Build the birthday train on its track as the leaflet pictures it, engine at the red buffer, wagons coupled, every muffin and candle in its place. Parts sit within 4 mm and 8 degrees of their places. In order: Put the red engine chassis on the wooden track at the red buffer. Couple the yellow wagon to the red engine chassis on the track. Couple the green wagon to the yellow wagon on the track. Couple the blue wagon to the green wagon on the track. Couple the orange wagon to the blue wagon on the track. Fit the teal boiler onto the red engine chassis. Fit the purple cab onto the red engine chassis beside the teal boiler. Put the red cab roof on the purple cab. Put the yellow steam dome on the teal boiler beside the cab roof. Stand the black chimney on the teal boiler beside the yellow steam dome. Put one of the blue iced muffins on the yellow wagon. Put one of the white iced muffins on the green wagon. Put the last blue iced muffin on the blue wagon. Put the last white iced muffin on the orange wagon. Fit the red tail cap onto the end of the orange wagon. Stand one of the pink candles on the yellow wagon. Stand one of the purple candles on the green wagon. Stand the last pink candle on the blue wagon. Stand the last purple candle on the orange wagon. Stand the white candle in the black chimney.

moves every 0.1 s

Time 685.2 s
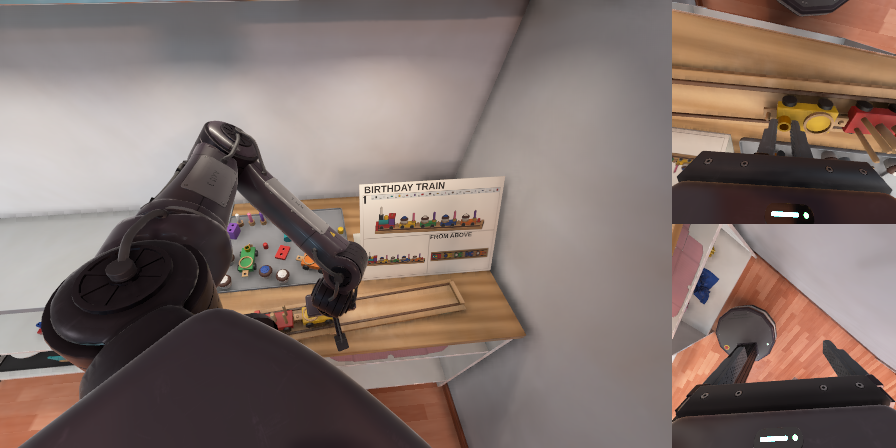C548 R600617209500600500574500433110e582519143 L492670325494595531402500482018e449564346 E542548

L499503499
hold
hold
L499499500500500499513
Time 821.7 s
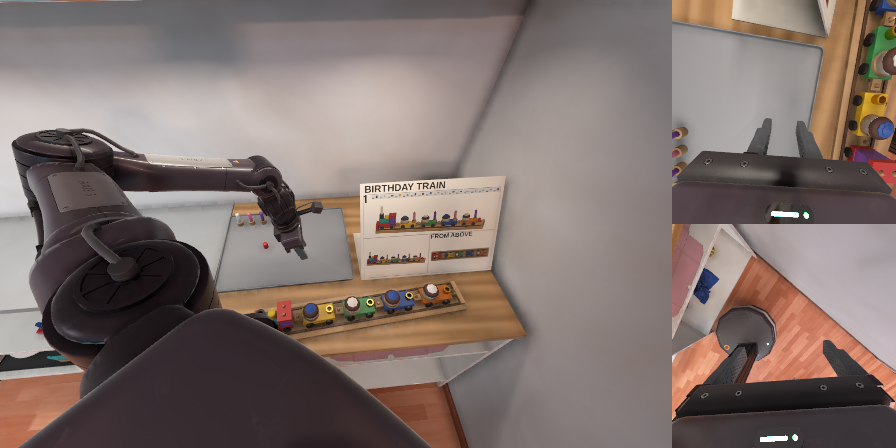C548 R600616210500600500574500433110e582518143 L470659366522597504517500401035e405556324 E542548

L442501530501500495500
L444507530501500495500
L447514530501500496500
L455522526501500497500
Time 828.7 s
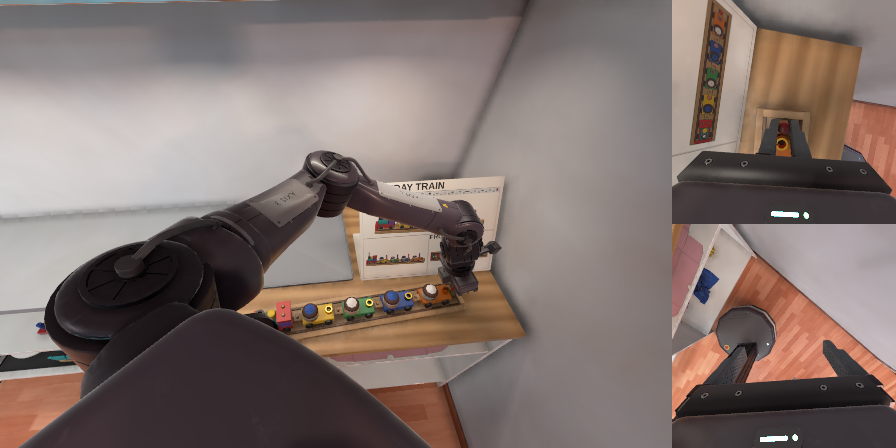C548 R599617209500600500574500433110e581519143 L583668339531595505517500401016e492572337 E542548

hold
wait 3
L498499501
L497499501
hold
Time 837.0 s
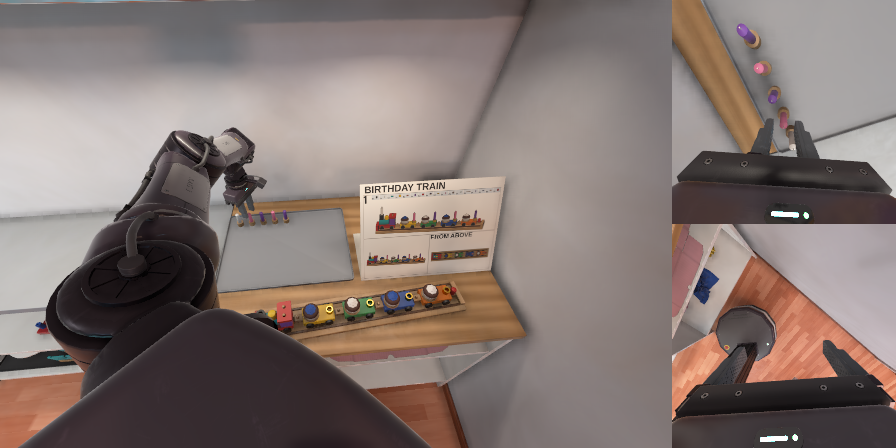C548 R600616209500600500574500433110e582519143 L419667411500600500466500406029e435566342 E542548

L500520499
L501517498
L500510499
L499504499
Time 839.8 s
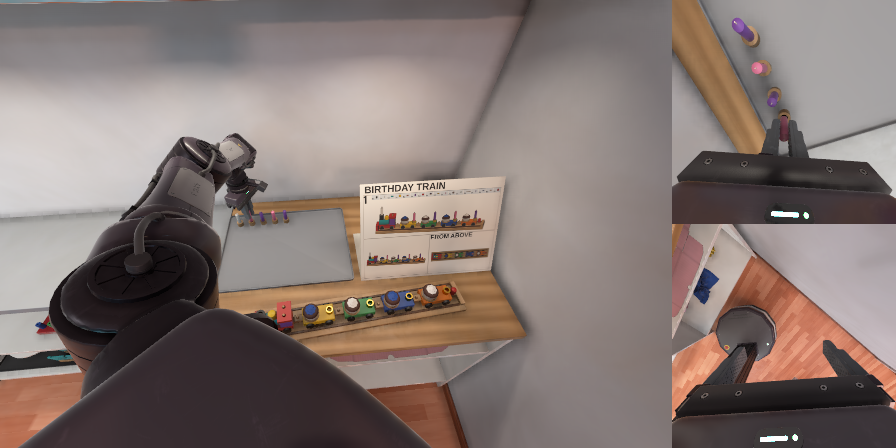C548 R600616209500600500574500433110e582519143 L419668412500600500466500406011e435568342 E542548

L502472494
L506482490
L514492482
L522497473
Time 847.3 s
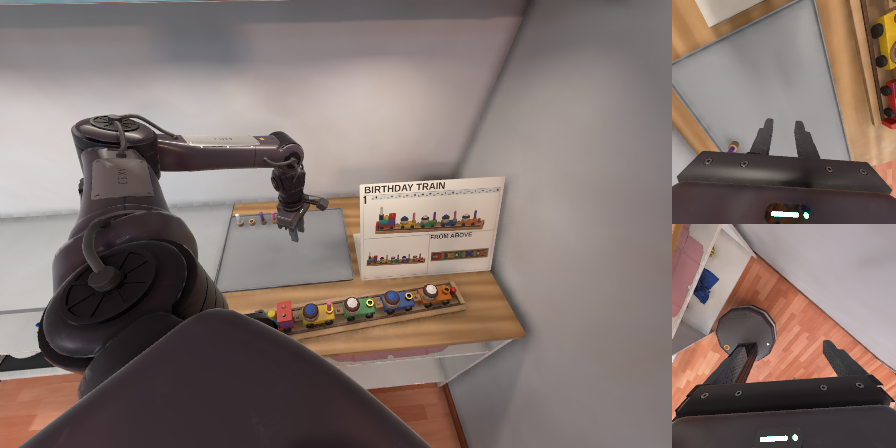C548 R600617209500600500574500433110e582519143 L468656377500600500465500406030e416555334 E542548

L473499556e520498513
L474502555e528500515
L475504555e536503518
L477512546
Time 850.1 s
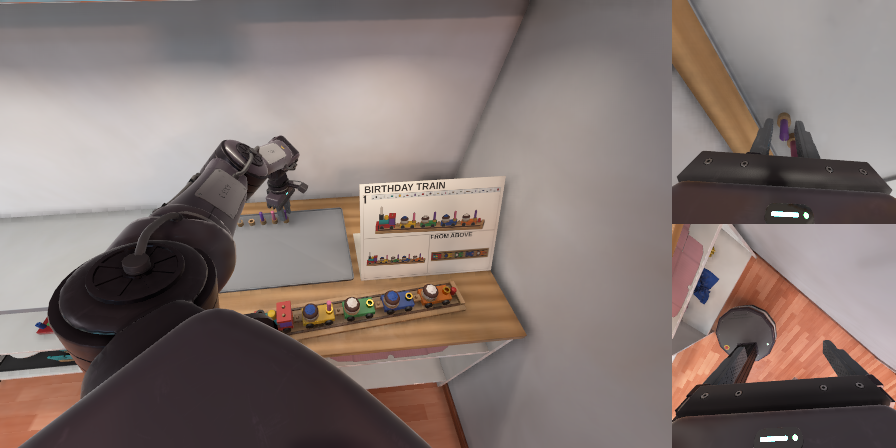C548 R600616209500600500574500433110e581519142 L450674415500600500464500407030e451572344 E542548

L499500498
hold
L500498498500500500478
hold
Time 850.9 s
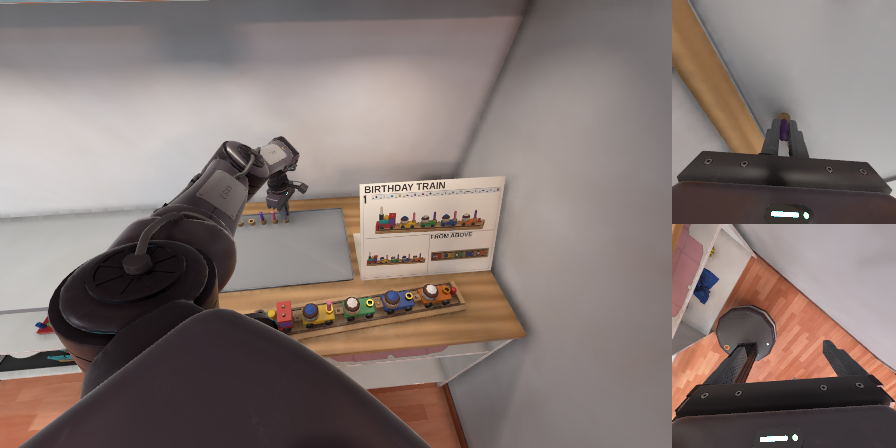C548 R600616209500600500574500433110e582519143 L450674415500600500464500407011e452572344 E542548

hold
hold
L500499499500500500496
hold
L500499498
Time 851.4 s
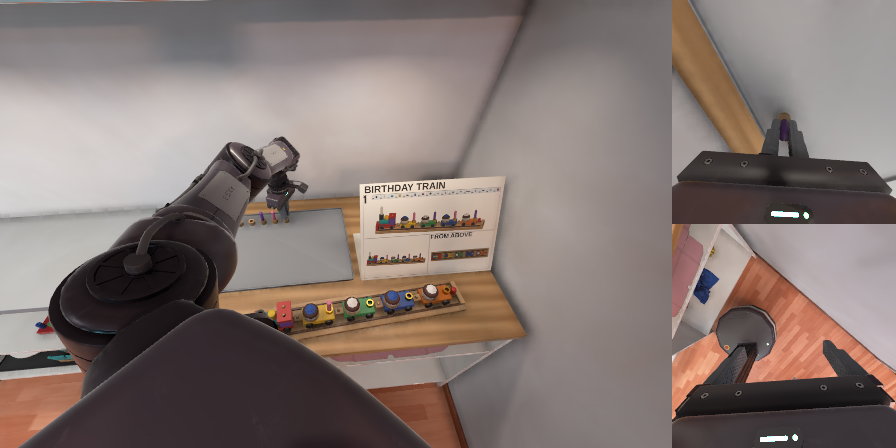C548 R600616209500600500574500433110e581519143 L450674415500600500464500407011e453573344 E542548

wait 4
L499499498
hold
hold
L499499498
hold
L499498498
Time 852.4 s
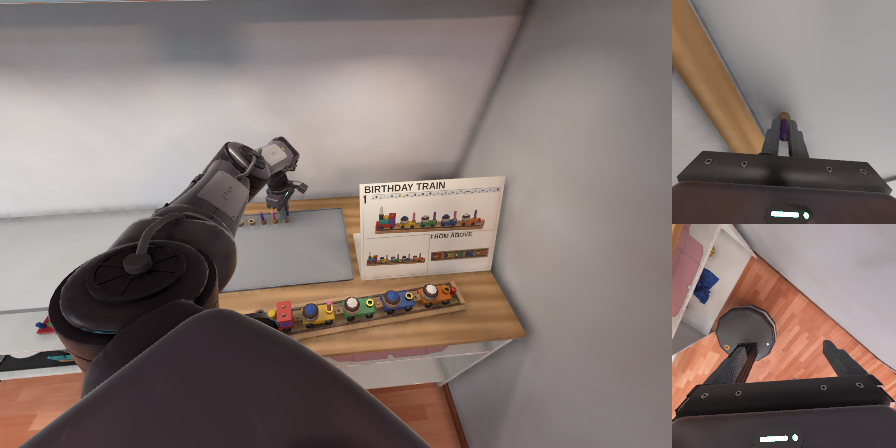C548 R600616209500600500574500433110e581519143 L450674415500600500464500407011e452573344 E542548

L499493498
L499485498
L499475498
L500468497
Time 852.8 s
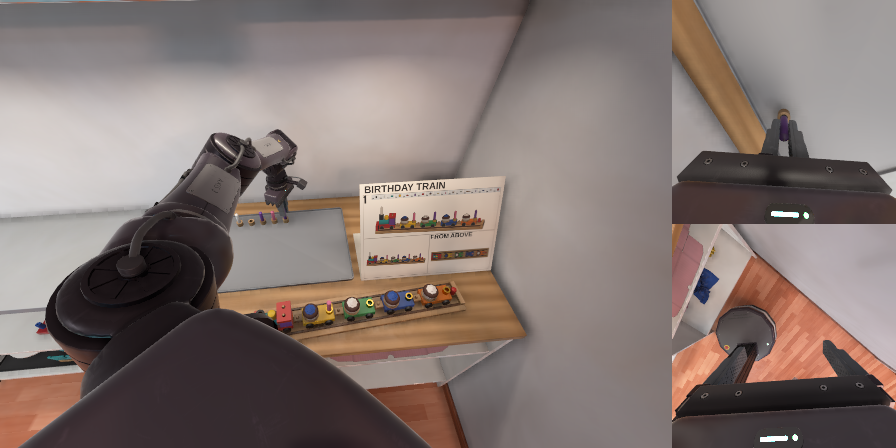C548 R600616209500600500574500433110e581519142 L450668415500600500464500407011e448567345 E542548

L503472495
L506481491
L513491482
L520497474
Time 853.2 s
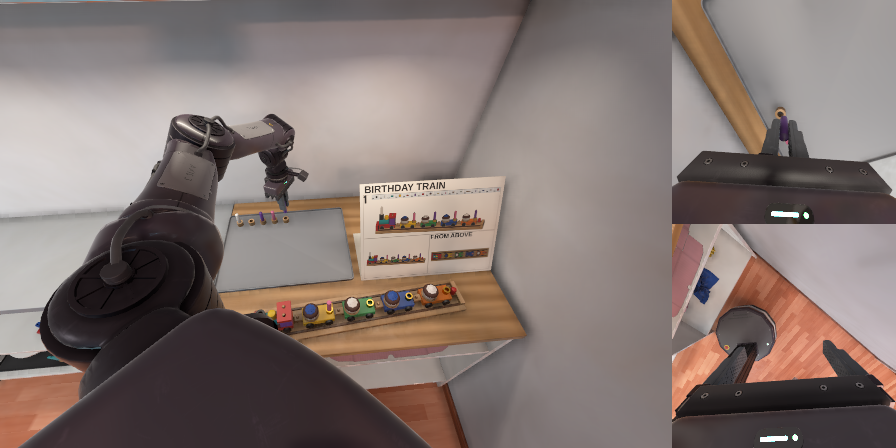C548 R600616209500600500574500433110e582519143 L453660411500600500464500407011e439560344 E542548

L528499464
L534499456e477493492
L538498452e484493494
L539499450
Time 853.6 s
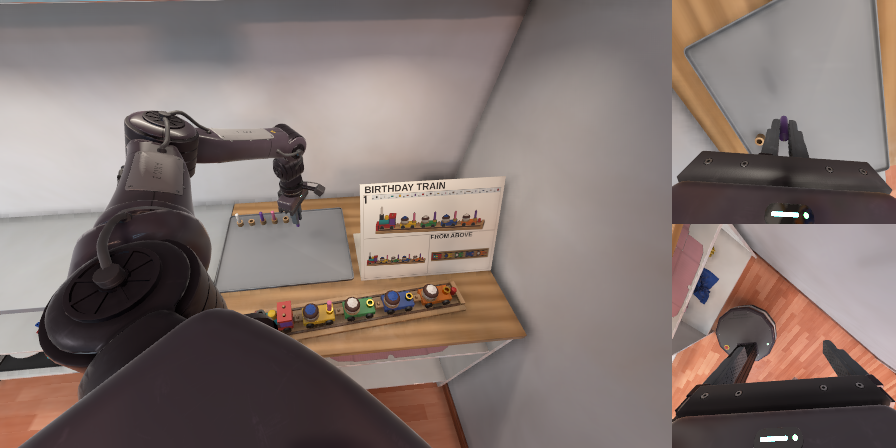C548 R600616209500600500574500433110e582519143 L467660394500600500464500407011e428557340 E542548

L540499450
L539500450
L539499450
L539499450
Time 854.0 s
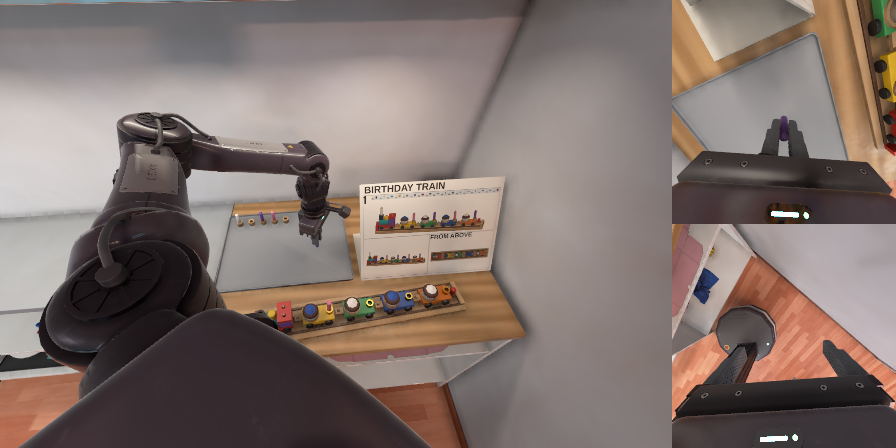C548 R600617209500600500574500433110e582519143 L485660372500600500464500407011e427557340 E542548

L539500450e518500508
L539500450500500500500
L539499451
L539499451
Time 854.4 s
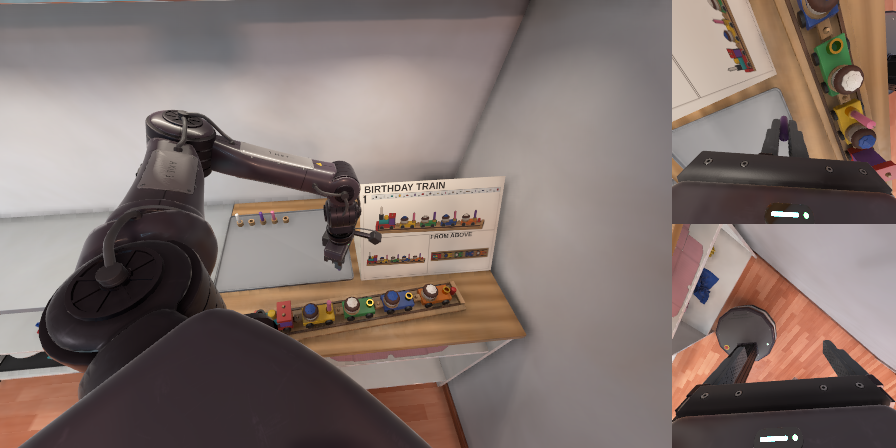C548 R600616209500600500574500433110e582519143 L502660351500600501465500407011e436558344 E542548

L537499453
L533500457e536504507
L526500465e533504504
L520499475e526504502
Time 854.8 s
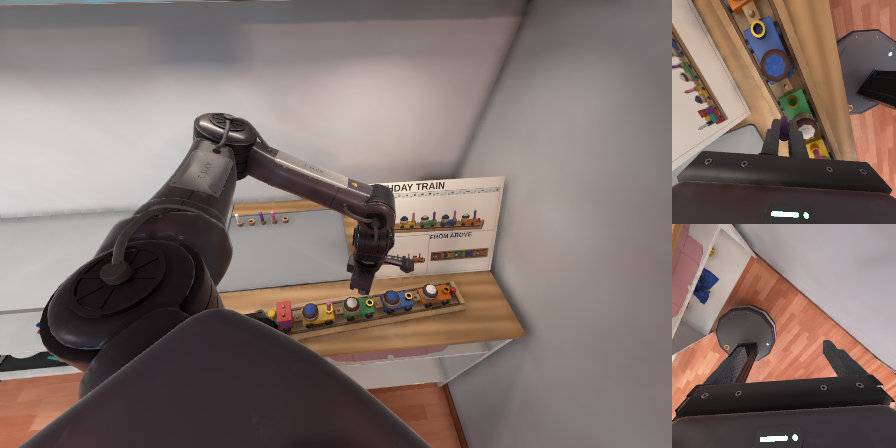C548 R600617209500600500574500433110e581519143 L516660333499600500464500407011e451561347 E542548

L511500485e516503501
L504501493e506501501
L500501497
hold
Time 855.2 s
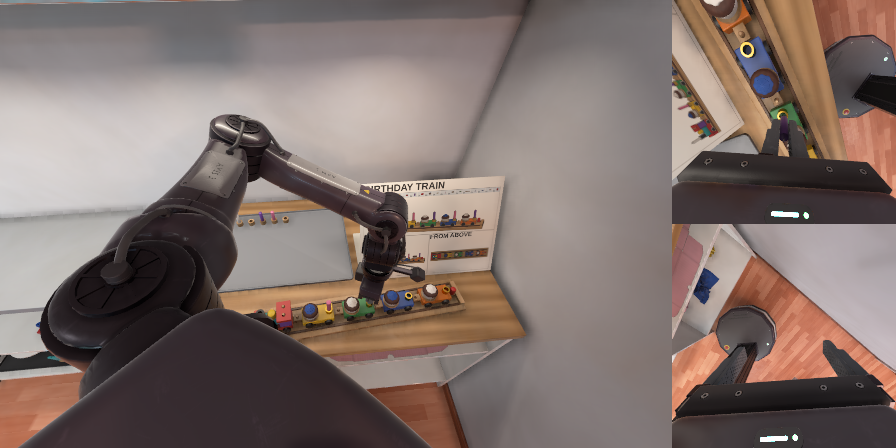C548 R600616209500600500574500433110e581519143 L520660328500600500464500407011e455561347 E542548

L499500500
hold
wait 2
L499499501
L498500502
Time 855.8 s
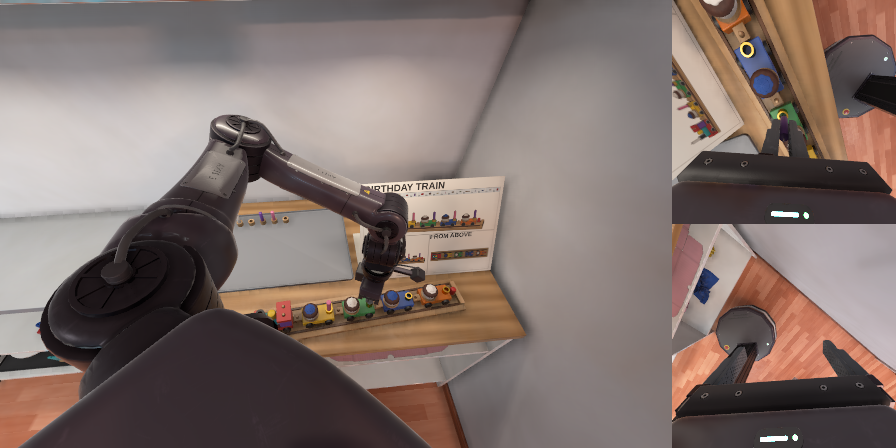C548 R600616209500600500574500433110e581519143 L520660328500600500464500407011e456561347 E542548

hold
hold
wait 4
L500500499
L500502499
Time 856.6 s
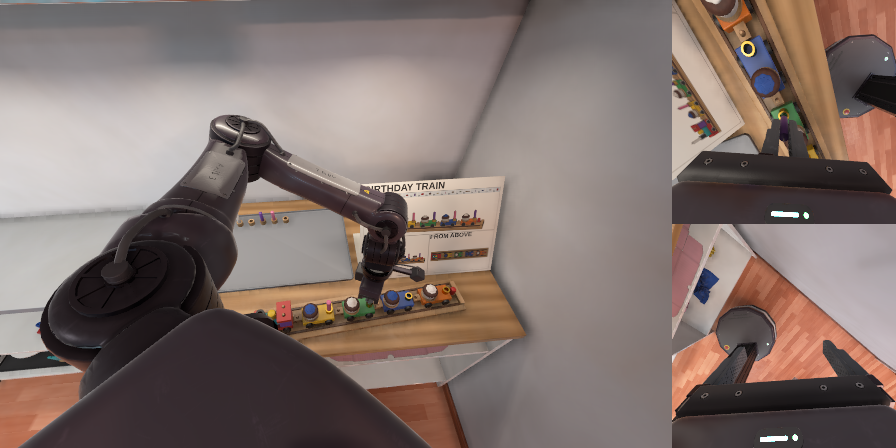C548 R600616209500600500574500433110e581519143 L520661329500600500464500407011e455561347 E542548

L499504499
L499504500
L499504500
L499504500
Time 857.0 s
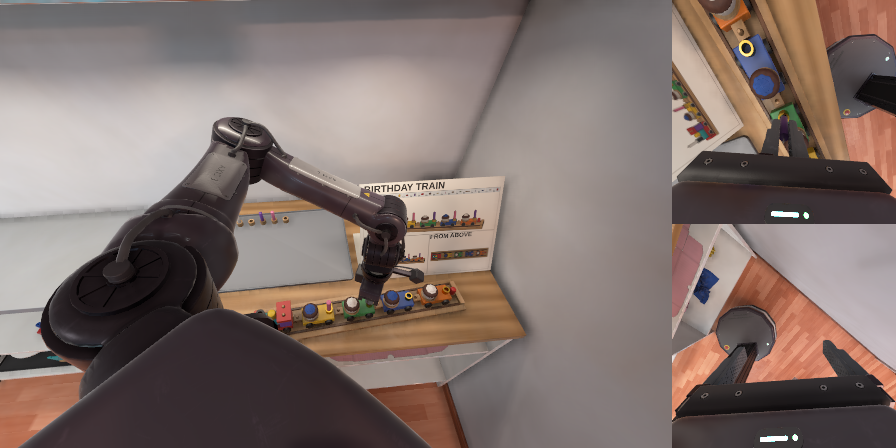C548 R600616209500600500574500433110e581519143 L520662329500600500464500407011e456562347 E542548

L499504499
L499504499
L499504500
L499504500
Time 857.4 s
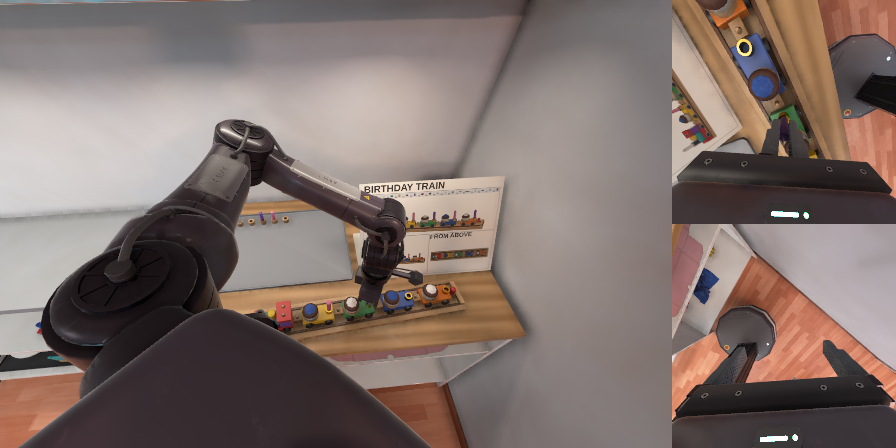C548 R600616209500600500574500433110e581519143 L520664329500600500464500407011e456563347 E542548

L499503499
hold
L499500500
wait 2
L499500500500500499513
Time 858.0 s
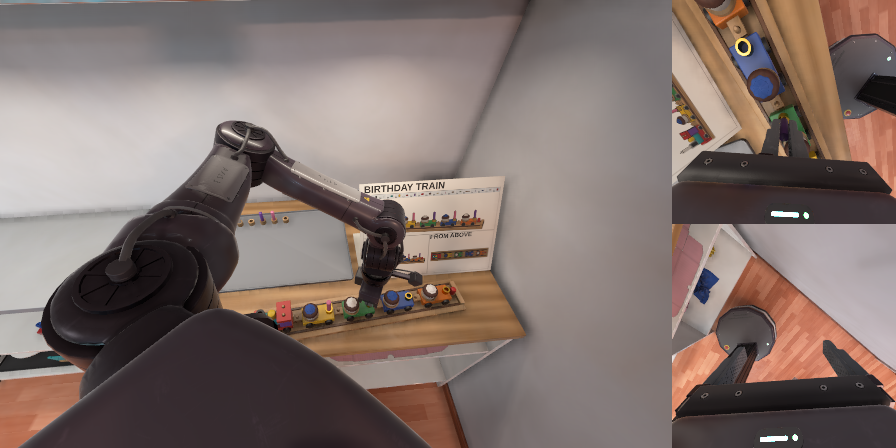C548 R600616209500600500574500433110e581519143 L520665329500600500464500407011e456564347 E542548

hold
hold
L499499499
hold
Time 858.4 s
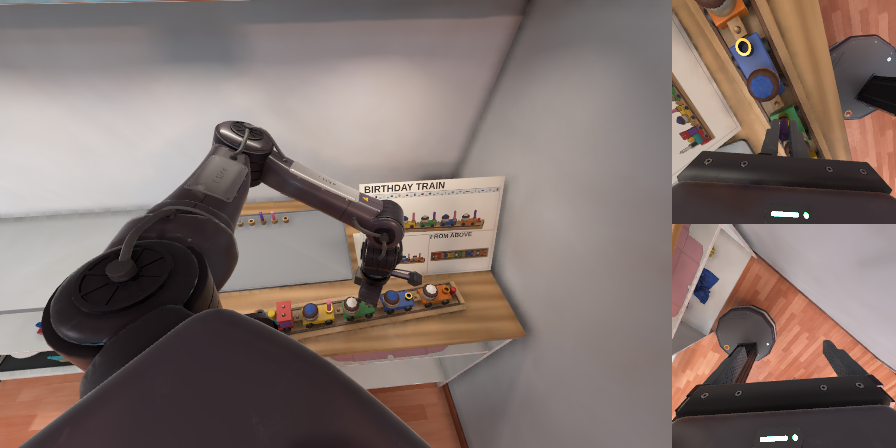C548 R600616209500600500574500433110e581519143 L520666329500600500464500407012e456564347 E542548

hold
hold
hold
L499493500
L499486500
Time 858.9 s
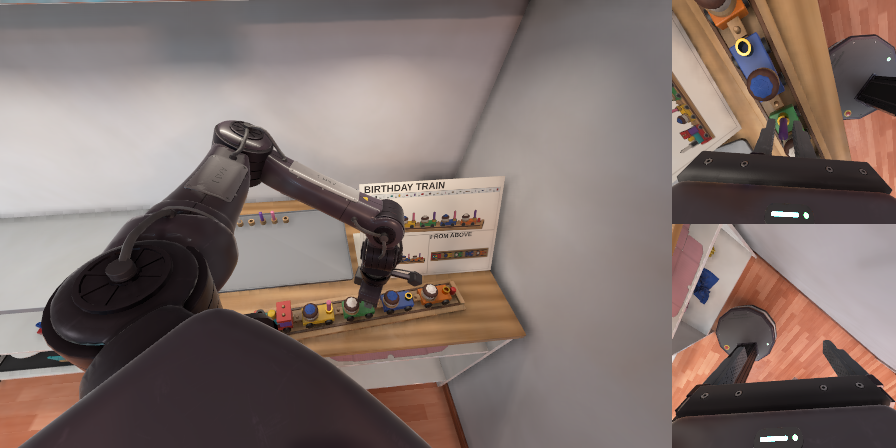C548 R600616209500600500574500433110e581519143 L520664329500600500464500407024e456563347 E542548

L499479500
L499476500
L498483500500501501500
L495492503500503501506
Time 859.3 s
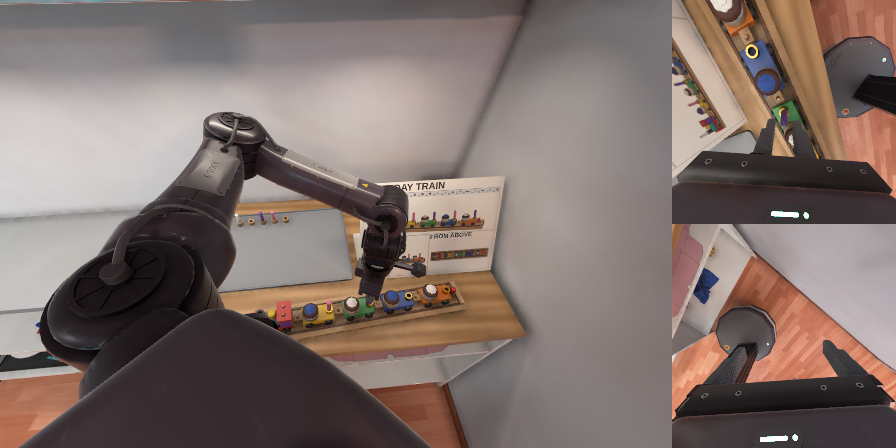C548 R600616209500600500574500433110e581519143 L520656329500600500464500407024e454560347 E542548

L489497510500508500500
L480499520500515500500e480494498
L471500530500523500500e471492496
L464500538500530499500e462492493
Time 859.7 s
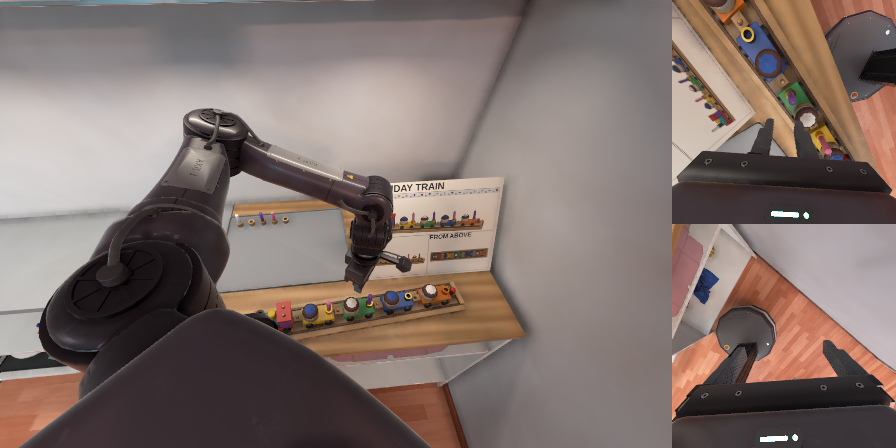C548 R600617209500600500574500433110e582519143 L514656335500600500449500414029e445558346 E542548

L457500543500534500500e461491491
L456499545500536500500
L456499546500537500500
L455500546500537500500
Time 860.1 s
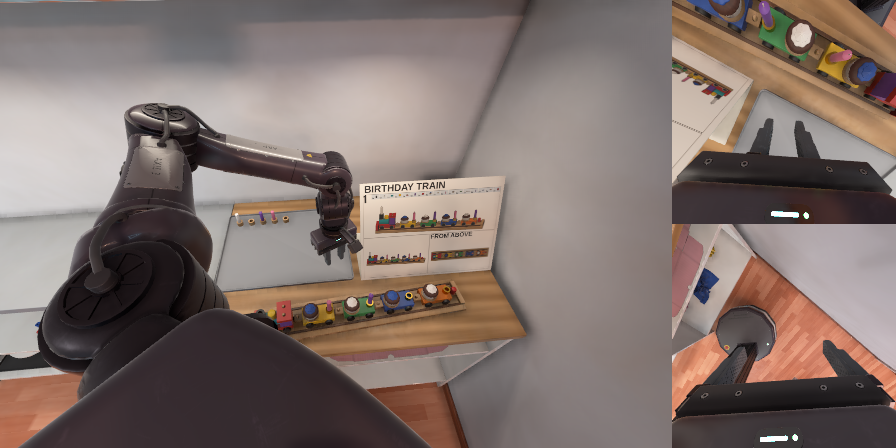C548 R600616209500600500574500433110e581519143 L494655357500600500410500457030e429554341 E542548

L456500546500537500500
L456499546501538500500
L456499546501538500500
L455499546501537500500e497496498
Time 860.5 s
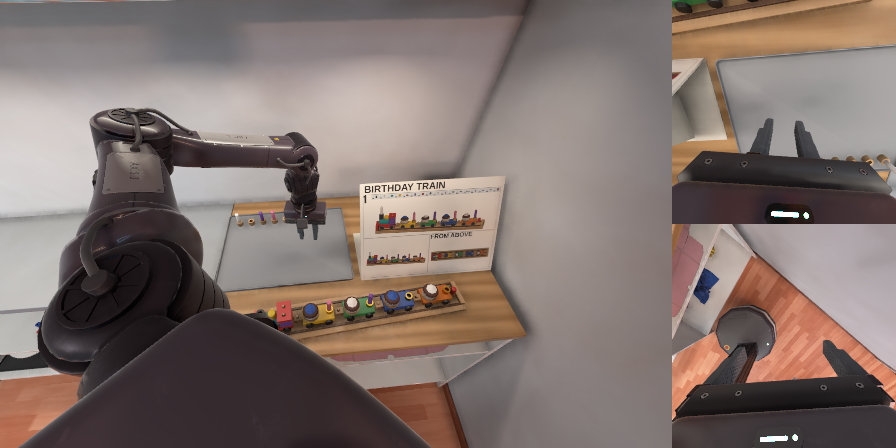C548 R600616209500600500574500433110e582519143 L474655378500600499401500512030e421554337 E542548

L456499546501537500500
L456500545500537500500
L456502545500537501500
L458504545501536500500
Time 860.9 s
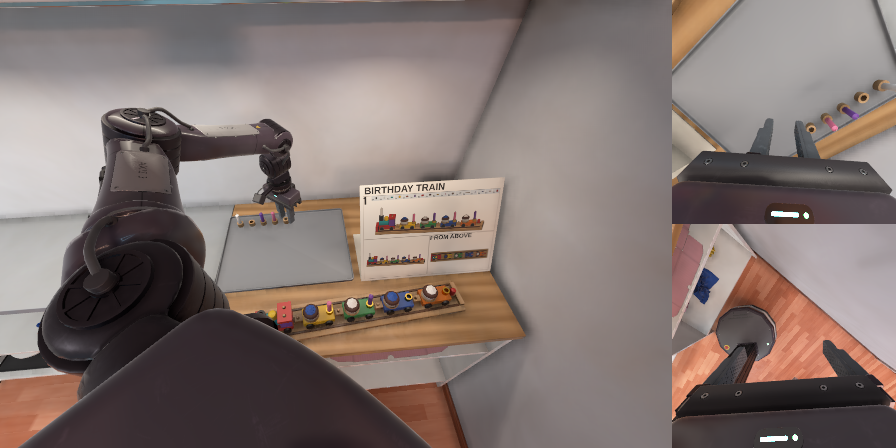C548 R600617209500600500574500433110e582519143 L457657396501600499418501557030e425555339 E542548

L463512539501532500500
L469518531501526500500e534521511
L480516521501518500500
L488511512501511501500
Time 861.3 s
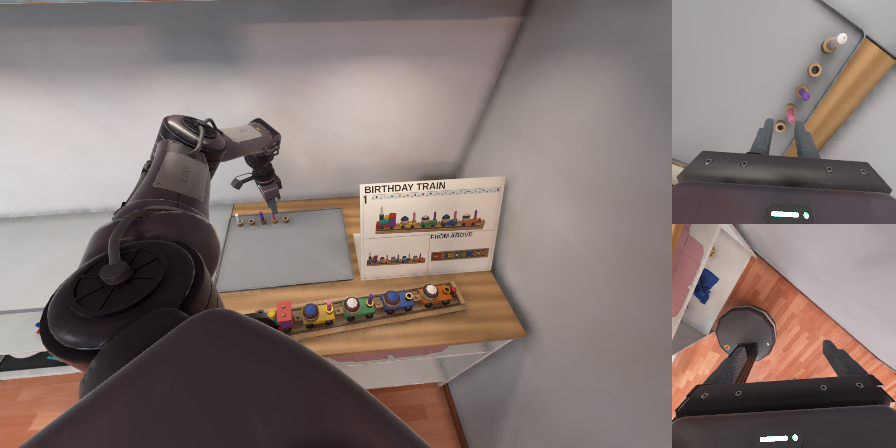C548 R600616209500600500574500433110e582519142 L441663412501600499452501588030e438561344 E542548

L495504505501505501500
hold
L499499498
hold
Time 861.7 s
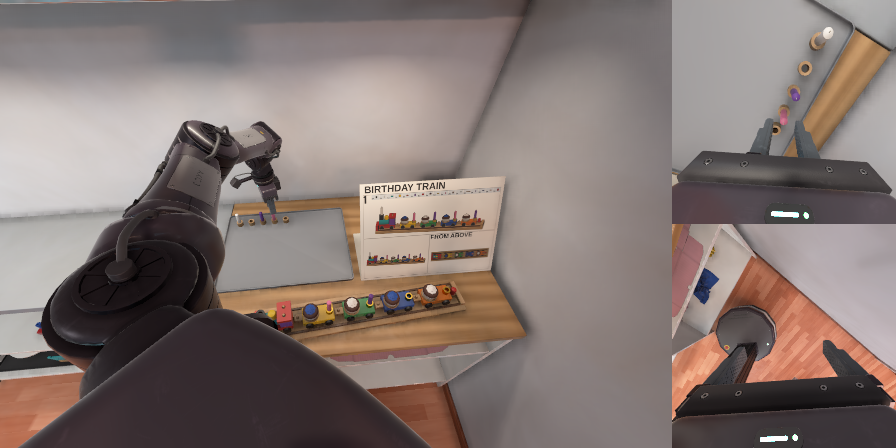C548 R600616209500600500574500433110e582519143 L440664414500600500457500590030e441563344 E542548

hold
hold
L501498498
L501498497
hold
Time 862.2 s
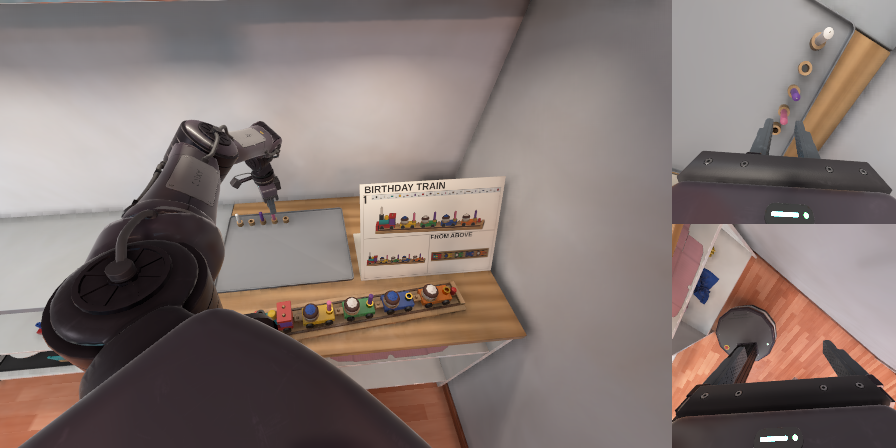C548 R600616209500600500574500433110e582519143 L440664414500600500456500590030e440563344 E542548

hold
hold
hold
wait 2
L500503498
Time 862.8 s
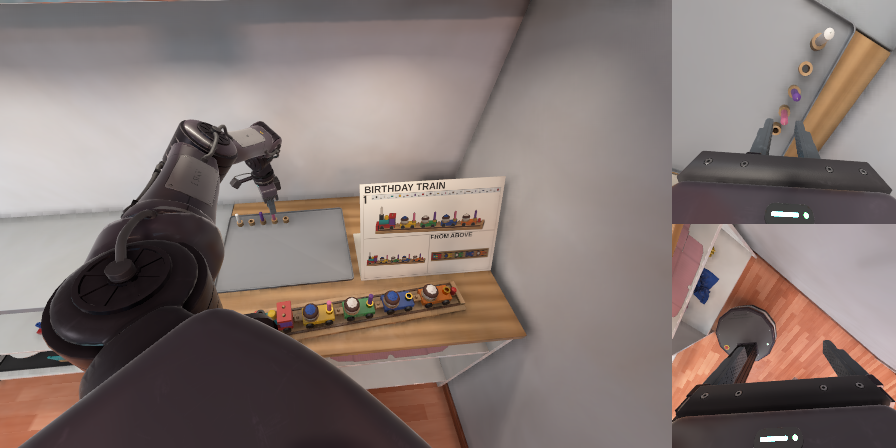C548 R600616209500600500574500433110e582519143 L440664414500600500456500590030e440563344 E542548

L500508498
L500516499
L500520499
L500517499
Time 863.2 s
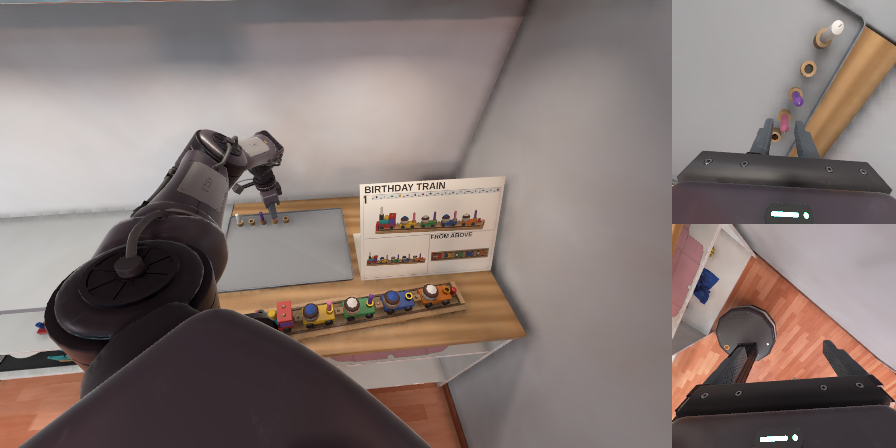C548 R600616209500600500574500433110e582519143 L440671414500600499456500590030e444568344 E542548

L500511499
hold
L500500498501501499500
hold
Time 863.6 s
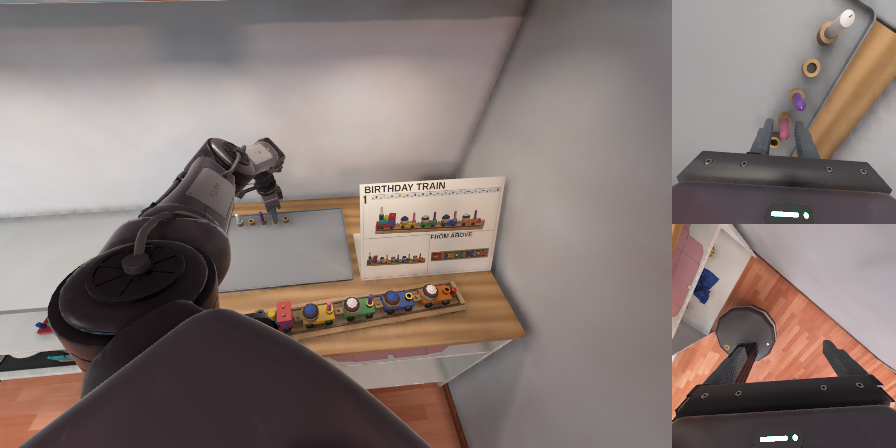C548 R600616209500600500574500433110e582519143 L440674414500600500457500590030e445571344 E542548

L500498498500500500478
hold
L500499499
hold
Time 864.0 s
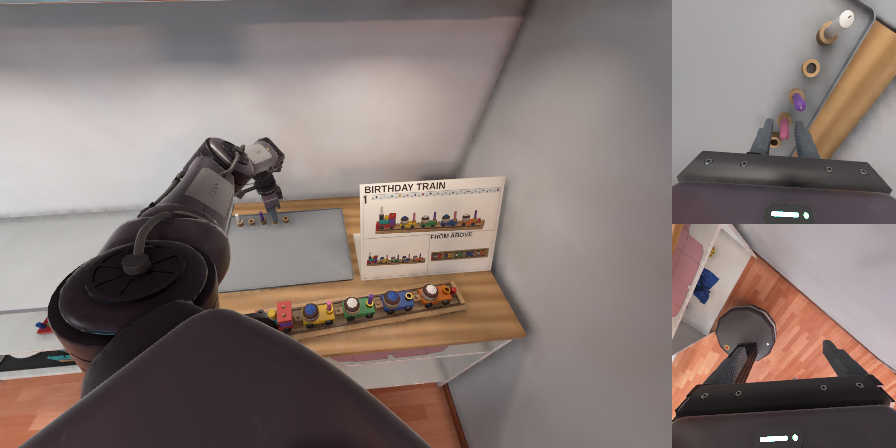C548 R600616209500600500574500433110e582519143 L440674414500600500457500590030e445571344 E542548

hold
hold
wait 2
L500498498500500500496
hold
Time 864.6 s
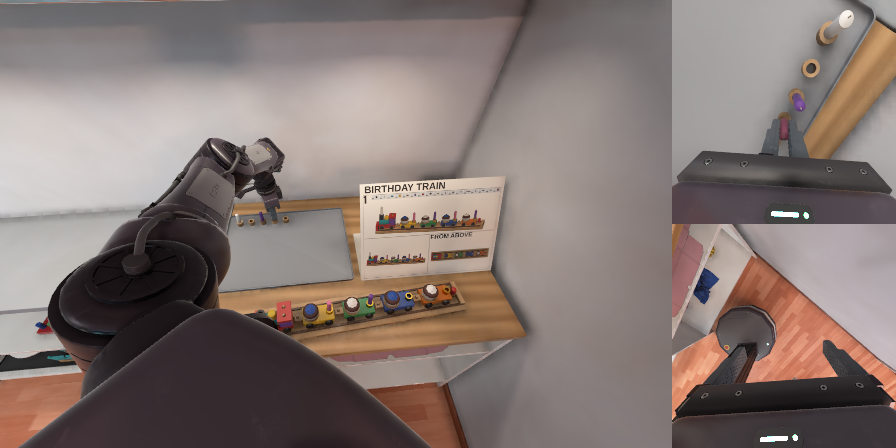C548 R600616209500600500574500433110e582519143 L440674414500600500457501590011e446571344 E542548

L500499498
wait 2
L500492498
L500483499
L500469499
